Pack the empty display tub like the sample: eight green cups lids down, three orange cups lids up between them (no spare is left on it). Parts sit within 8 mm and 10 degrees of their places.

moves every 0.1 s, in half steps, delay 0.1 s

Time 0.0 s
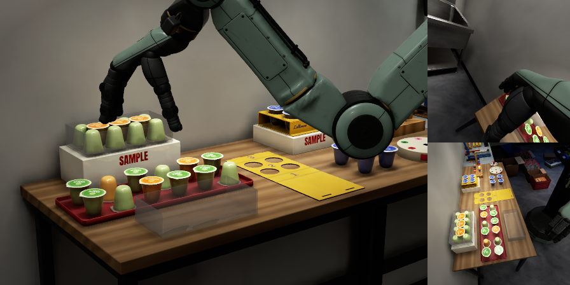C516 R468575547500600500411500546115t519487648i527625649m505626650r484626645e560576538

hold
Rm500498500
Ri497500500m500477498r500488501
Ri495500500m501448482r500451492
Ri493500499m502435455r502430465
Rm502453450r503440438
Rm502480464r504472444
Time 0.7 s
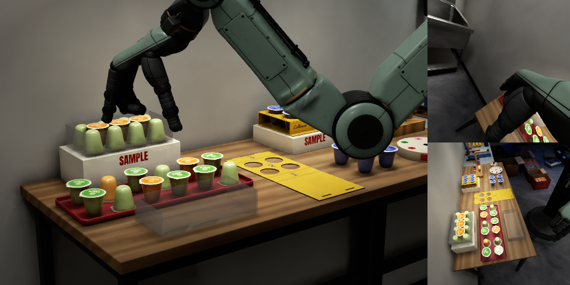C516 R468575547500600500411500546086t519487648i521622649m506563619r484563625e560576538

hold
Rm500498492
Rm500499494
R500506500
R500518500e500518500
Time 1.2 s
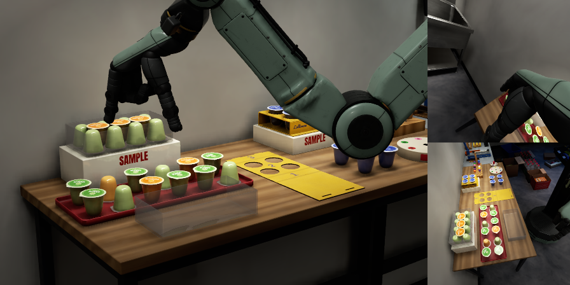C516 R468575547500600500411500546080t520487647i520621650m508552591r487549580e560576538

R500534500e500536500
R500546500e503544499
R500550500e504544501
R500544500e502542501
R500538500e500540500
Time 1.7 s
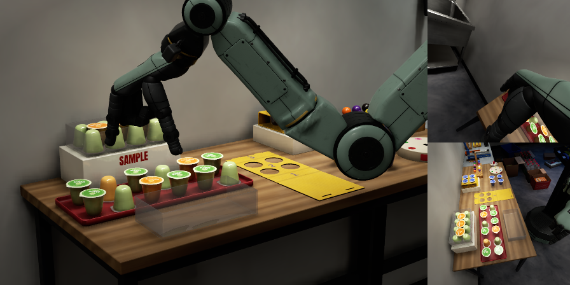C516 R468587547500600500411500546080t520487647i520621650m508552590r487549580e561585538

R500532500e497536501
R500522500e493530500
hold
hold
hold
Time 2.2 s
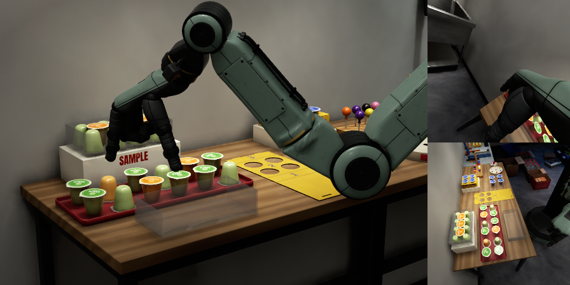C516 R468592547500600500411500546080t520487647i520621650m508552590r487549580e560594538

hold
hold
R497510525499502502500t500503501i500498500
R495518553498508503500t500506501i500494500
R494524579497520508500t500509501i500492500
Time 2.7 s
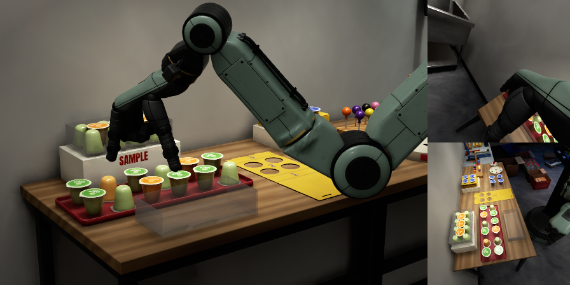C516 R467594551499600500412499547077t520488648i520617651m508552590r487549580e561594539

R494528598495532514500t500510500i500493499
R493532605493542517500t500511500i500493499
R492532604494548520500t500511500i500492500
R492532604494550523500t500511500i500490500
R493534602494550523500t500511500i500495500
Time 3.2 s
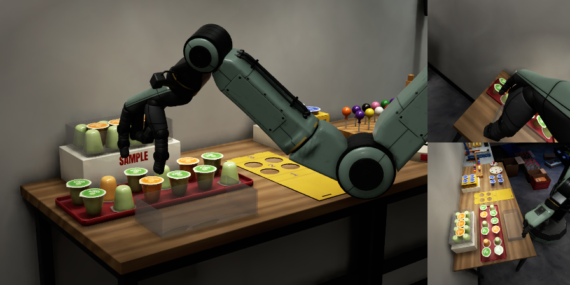C516 R465602578484599496435492576055t520505649i520605650m508552590r487549580e566597548

R493534602492550522500t500504500i500496500
R493532602492550522500t500504500i500497500
R493532602495550521500t500501500r500500499
R491532601495550521500t500506500i500493500m500500497r500500497
R491532601492550522500t500501500i499500500m500501500r499500500
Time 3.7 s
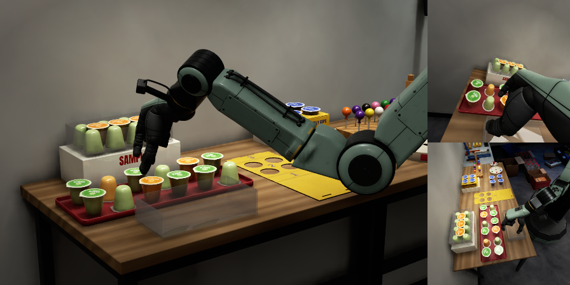C516 R462611607464593502479490597043t520513649i520598650m508552590r487549580e568598555

R492532599492550522500m500500501r500500501
R491530601495550521500
R491532598495548518500i500501500
R490528588496538517500
R491522576498524511500
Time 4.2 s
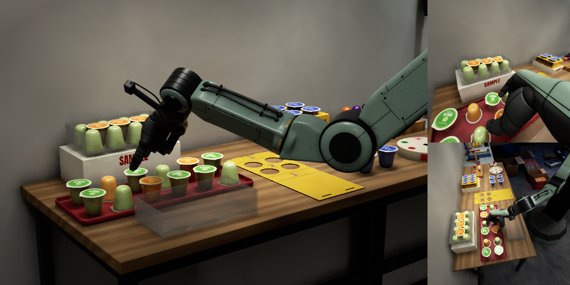C516 R459620635451586515525498597042t520514649i519598650m508552590r487549580e562591564

R493516556499512504500
R497508537501506503500
R499504516
hold
hold
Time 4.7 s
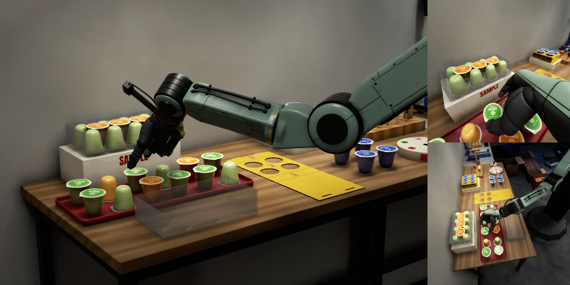C516 R457623646449584518534500594042t520514649i519598650m508552590r487549580e558584570

R496514502
R494530505
R491540506
R492542504t500502500i500498500
R494534501t500505500i500495500
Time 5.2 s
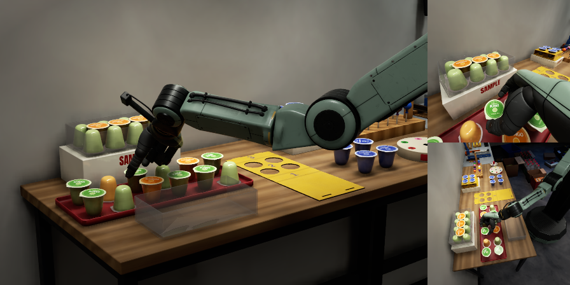C516 R456630647449584518534500594042t520514649i519598650m508552590r487549580e557582571

R497522501
R497512501t500505500i500495500
R499506502t500504500i500495500
Rt500504500i500495500
R500500500t500504500i500494500
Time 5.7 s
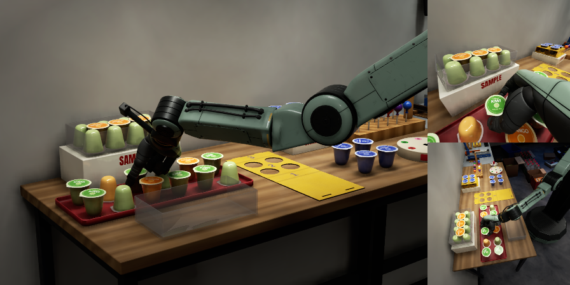C516 R455635648449584518534500594032t520521649i519591650m508552590r487549580e555580571

Rt500504500i500494500
Rt500504500i500494500
R500500500t500504500i501494500
Rt500500499i500498500
Rt500504499i500495499m500500499r500500499
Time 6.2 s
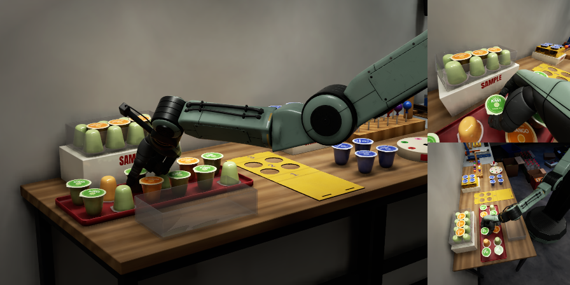C516 R455635648449584518534500594025t520525649i520585651m508552590r487549580e555580571

R500498500t501508499i501491498m500500496r500500496
R500488500t501511499i501490498
R500474500m500500496r500500496
R500450500503496495500t500511498i501489498m500500496r500500497
R503426499505490489500m500500496r500500497
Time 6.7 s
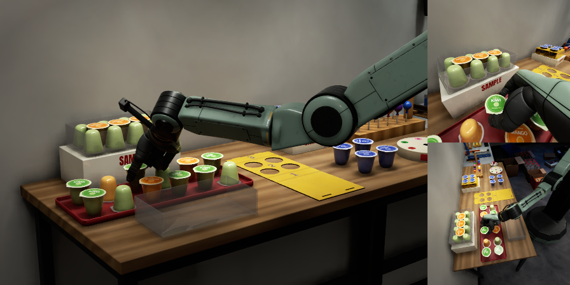C516 R455631648449584519534499594022t520526649i520583650m508552585r487549575e555581571

R517418497508480478500m500500496r500500497
R535426492512472469500m500500496r500501497
R557452488514470466500m500500496r500501497
R572476487514468466500
R583496485513466463500m500501497r499501497
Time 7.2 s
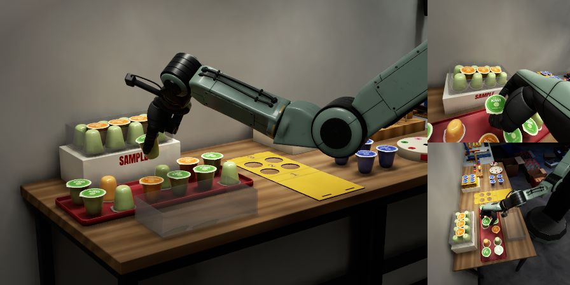C516 R465613646467593518509484598022t519527648i520583650m508552579r487550570e560586570

R587506482516464460500
R588512481516462460500
R590516479516464460500m500501499r500501499
R588522481516464460500
R588524481516464460500
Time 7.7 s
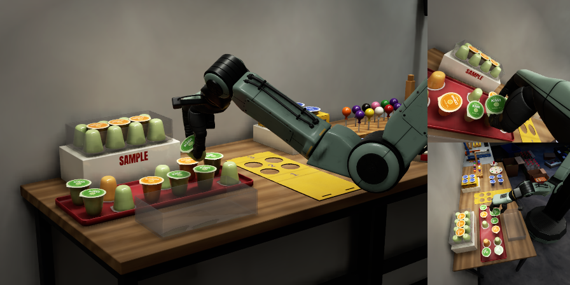C516 R491615641495596526467474591022t519527648i520583650m508554576r486551568e576601564

R590524479517464458500
R588526478517464458500
R590526479514464459500
R590526479514464459500
R588528481516464460500
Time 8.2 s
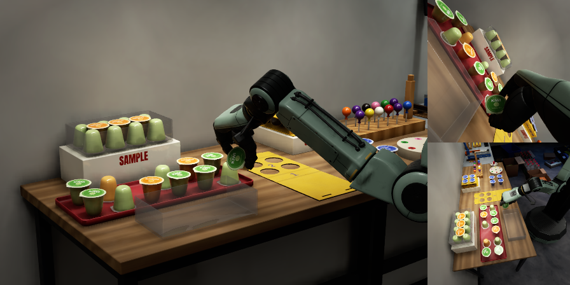C516 R517621636519588544429482568023t519527648i520583650m508554576r486551568e595612556

R587534480514464461500
R572542484512472469500
R550552488509482477500
R526550494505490486500
R508540498502496494500
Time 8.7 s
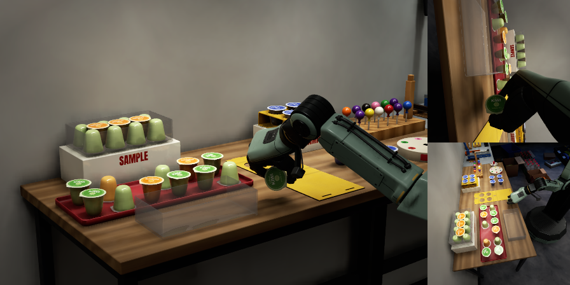C516 R536632632529575560411498546023t519527648i520583650m508554576r486551568e615618546

R500528500499498497500
R498522499
R498512499500500500500
R500508500t501508499i501492498
R500506500t500503500i500497500
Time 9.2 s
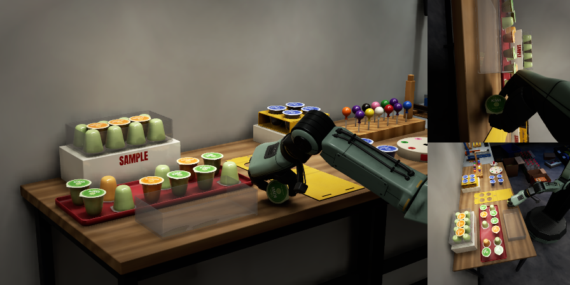C516 R536639632530574560410500544023t519527648i520583650m508554576r486551568e618618544

Rt500499500i500501500
hold
Rt500499500i500501500
hold
Rt500498500i500502500
Rt500494500i500508500m500499503r500499503
Rt500491500i500510500m500498508r500499506
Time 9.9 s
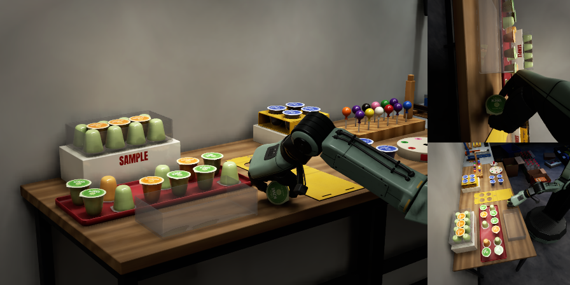C516 R536639632530574560410500544027t519524649i520586650m508554576r486551568e618618544

Rt500493500m500498509r500499506
Rt500497500m500499508r500499507
Rt500501500m500500506r500499506
Rm500501504r500498505
hold
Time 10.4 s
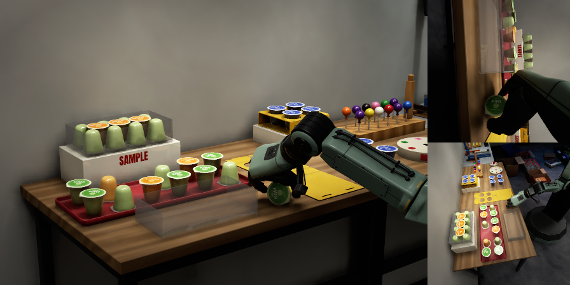C516 R536639632530574560410500544037t519517649i520595650m508552588r486549578e618618544

R502498501489500505500
R504496505477500513500m500500501
R508494510463500518500
R511492512454500522500t500501500i500499500
R512492518450500526500t500504500i500495500
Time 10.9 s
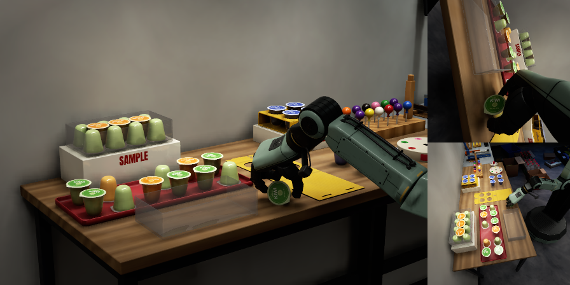C516 R537639633521588543410500544037t519518649i520595650m508552590r486548579e617618547

R512494521447502527500t500503500i500496500
R514496522446502526500t501500500i500499500
R513500523449500525500t500502500i500498500
R512504525449500525500i500496499
R511506522447500527500t499500500i500498500
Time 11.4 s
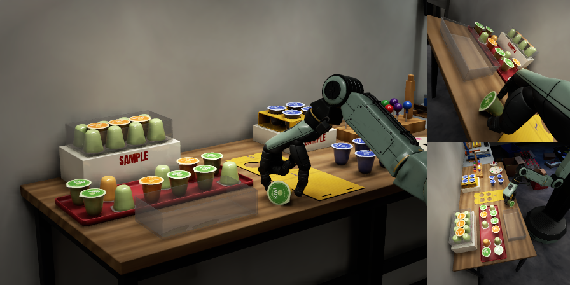C516 R540639637497600495410500544032t520521649i520591650m508552590r486548579e613615561

R511506520447500527500t500501500
R508508517447500527500t500501500
R505508513447502527500
R505508511449502525500i500498500
R504508508455500523500t500504500i500494500
